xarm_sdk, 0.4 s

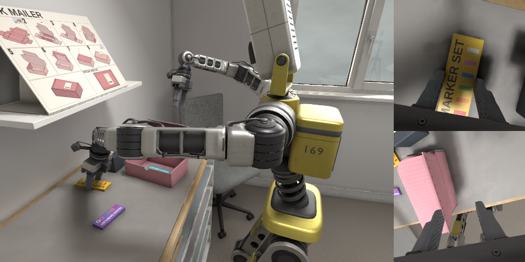R 475 -186 262, 1 34 -94, -3 -94 -34, 49. L 650 181 30, 34 6 -94, 17 -99 0, 45. Base. Camera -8 721 543, 37 -85 -37, -92 -40 1
right.set_servo_cartesian([474.8, -185.9, 261.9, -160.1, 0.0, -1.6])
right.set_gripper_position(379)
left.set_servo_cartesian([649.7, 181.3, 30.5, -179.8, -19.9, 9.6])
left.set_gripper_position(349)
base.move(0.0, 0.0, 0.0)

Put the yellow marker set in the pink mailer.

right.set_servo_cartesian([475.0, -185.9, 261.8, -160.1, 0.1, -1.6])
left.set_servo_cartesian([648.2, 180.8, 48.0, -179.8, -19.9, 9.6])
left.set_gripper_position(321)
